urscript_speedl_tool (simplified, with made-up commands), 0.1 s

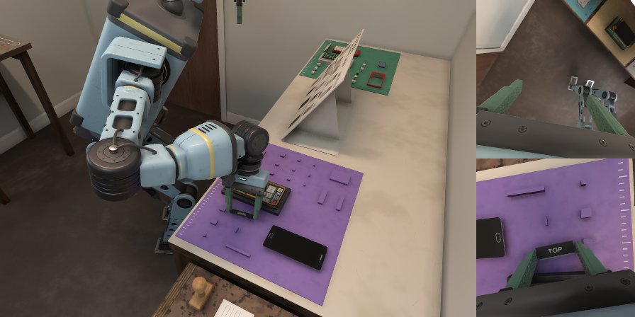R 13 672 527, -8 95 -30, -94 3 35, 66. L 6 480 1451, 0 100 0, 1 0 -100, 110. Base. Camera 689, 0 68 74, 100 0 0

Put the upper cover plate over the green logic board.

right: speedl(in_tool([-0.001, -0.004, 0.001, 0.00, 0.00, 0.00]), a=5)
right: rq_move(118)
left: speedl(in_tool([0.000, 0.000, 0.000, 0.00, 0.00, 0.00]), a=5)
left: rq_move(0)
set_base([0.000, 0.000, 0.00])
